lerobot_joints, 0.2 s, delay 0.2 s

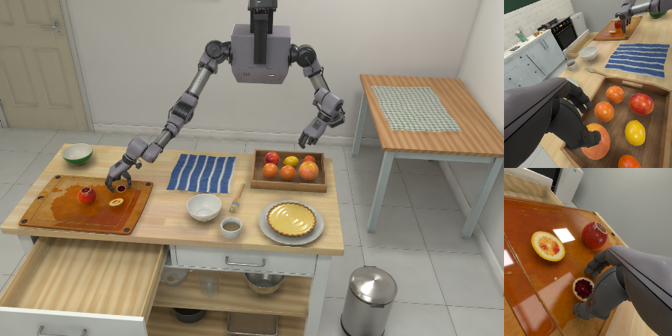R joints 36 25 44 -12 -61 60, 576 -614 177, 0 0 -100, 38 -92 0, 58, tips 15 10 125, 24 83 126, 5 83 125, -11 40 66, -27 38 59. L joints 11 30 135 63 -107 8, 394 236 359, -25 -13 -96, -77 63 11, 44, tips 15 -17 124, 23 -76 125, 5 -76 125, -11 -40 66, -27 -38 60. Torso joints 574. Base. Camera 2140 57 1452, -81 -3 -58, -6 100 2
{"right_j1.pos": 36.2, "right_j2.pos": 25.0, "right_j3.pos": 44.0, "right_j4.pos": -11.6, "right_j5.pos": -61.4, "right_j6.pos": 59.8, "right_grip.pos": 60, "right_thumb_x.pos": 14.9, "right_thumb_y.pos": 10.3, "right_thumb_z.pos": 124.6, "right_index_x.pos": 23.8, "right_index_y.pos": 83.1, "right_index_z.pos": 125.6, "right_middle_x.pos": 5.0, "right_middle_y.pos": 83.3, "right_middle_z.pos": 125.2, "right_ring_x.pos": -11.3, "right_ring_y.pos": 40.2, "right_ring_z.pos": 65.8, "right_little_x.pos": -27.1, "right_little_y.pos": 37.7, "right_little_z.pos": 59.3, "left_j1.pos": 11.3, "left_j2.pos": 29.8, "left_j3.pos": 135.5, "left_j4.pos": 63.2, "left_j5.pos": -107.4, "left_j6.pos": 8.0, "left_grip.pos": 46, "left_thumb_x.pos": 14.8, "left_thumb_y.pos": -17.4, "left_thumb_z.pos": 124.2, "left_index_x.pos": 23.1, "left_index_y.pos": -76.2, "left_index_z.pos": 125.5, "left_middle_x.pos": 5.0, "left_middle_y.pos": -76.1, "left_middle_z.pos": 125.5, "left_ring_x.pos": -11.3, "left_ring_y.pos": -40.1, "left_ring_z.pos": 66.2, "left_little_x.pos": -27.1, "left_little_y.pos": -37.7, "left_little_z.pos": 59.7, "t1.pos": 574.0, "forward.pos": 0.0, "left.pos": 0.0, "turn_left.pos": 0.0}

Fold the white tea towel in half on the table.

{"right_j1.pos": 35.2, "right_j2.pos": 25.8, "right_j3.pos": 50.1, "right_j4.pos": -10.1, "right_j5.pos": -66.4, "right_j6.pos": 58.4, "right_grip.pos": 55, "right_thumb_x.pos": 14.9, "right_thumb_y.pos": 15.0, "right_thumb_z.pos": 124.6, "right_index_x.pos": 23.9, "right_index_y.pos": 81.7, "right_index_z.pos": 125.6, "right_middle_x.pos": 5.0, "right_middle_y.pos": 81.9, "right_middle_z.pos": 125.2, "right_ring_x.pos": -11.5, "right_ring_y.pos": 40.0, "right_ring_z.pos": 65.2, "right_little_x.pos": -27.1, "right_little_y.pos": 37.7, "right_little_z.pos": 58.7, "left_j1.pos": 10.3, "left_j2.pos": 29.5, "left_j3.pos": 136.9, "left_j4.pos": 62.4, "left_j5.pos": -107.8, "left_j6.pos": 8.3, "left_grip.pos": 46, "left_thumb_x.pos": 14.4, "left_thumb_y.pos": -17.1, "left_thumb_z.pos": 124.3, "left_index_x.pos": 23.2, "left_index_y.pos": -76.4, "left_index_z.pos": 125.5, "left_middle_x.pos": 5.0, "left_middle_y.pos": -75.9, "left_middle_z.pos": 125.1, "left_ring_x.pos": -11.3, "left_ring_y.pos": -40.1, "left_ring_z.pos": 65.4, "left_little_x.pos": -26.9, "left_little_y.pos": -37.7, "left_little_z.pos": 58.9, "t1.pos": 574.0, "forward.pos": -0.1, "left.pos": 0.0, "turn_left.pos": 0.0}
